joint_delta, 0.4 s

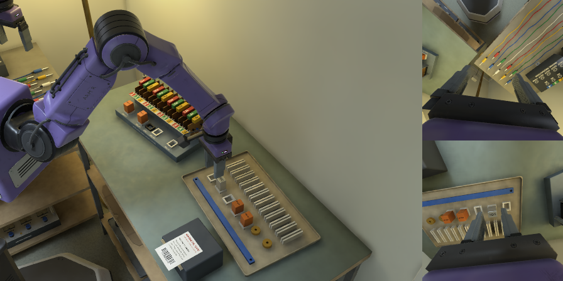R joints 162 29 -40 114 -4 -40 11, 336 -530 107, 0 1 -100, 59 81 1, 38. L joints 138 53 56 114 85 103 -161, 443 217 266, 0 0 -100, 0 100 0, 94. Torso joints 738. Base. Camera -435 -858 1018, 66 29 -69, 40 -91 0

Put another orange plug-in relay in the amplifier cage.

R472580400392573489345500 B500500500
